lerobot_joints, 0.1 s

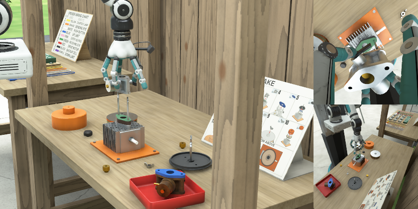R joints 6 19 126 0 35 161, 474 -43 991, 0 0 -100, -98 -22 0, 71, tips 0 -41 146, 95 -31 143, 26 37 147, -26 36 147, -95 -31 143. Torso joints 762. Base. Camera 31 -1671 1395, 32 91 -28, 94 -33 0
{"j1.pos": 6.0, "j2.pos": 18.6, "j3.pos": 126.1, "j4.pos": -0.1, "j5.pos": 35.2, "j6.pos": 161.3, "grip.pos": 45, "thumb_x.pos": 0.0, "thumb_y.pos": -40.7, "thumb_z.pos": 146.0, "index_x.pos": 95.4, "index_y.pos": -31.1, "index_z.pos": 142.7, "middle_x.pos": 26.4, "middle_y.pos": 36.5, "middle_z.pos": 146.6, "ring_x.pos": -26.1, "ring_y.pos": 35.8, "ring_z.pos": 146.7, "little_x.pos": -94.8, "little_y.pos": -30.9, "little_z.pos": 143.3, "t1.pos": 761.5, "forward.pos": 0.0, "left.pos": 0.0, "turn_left.pos": 0.0}

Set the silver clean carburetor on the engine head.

{"j1.pos": 5.8, "j2.pos": 19.3, "j3.pos": 126.3, "j4.pos": -0.7, "j5.pos": 34.3, "j6.pos": 162.3, "grip.pos": 36, "thumb_x.pos": 0.0, "thumb_y.pos": -26.1, "thumb_z.pos": 141.3, "index_x.pos": 95.3, "index_y.pos": -31.2, "index_z.pos": 142.8, "middle_x.pos": 13.8, "middle_y.pos": 25.3, "middle_z.pos": 141.7, "ring_x.pos": -13.2, "ring_y.pos": 24.7, "ring_z.pos": 141.7, "little_x.pos": -99.4, "little_y.pos": -32.4, "little_z.pos": 139.3, "t1.pos": 761.7, "forward.pos": -0.1, "left.pos": -0.1, "turn_left.pos": 0.0}
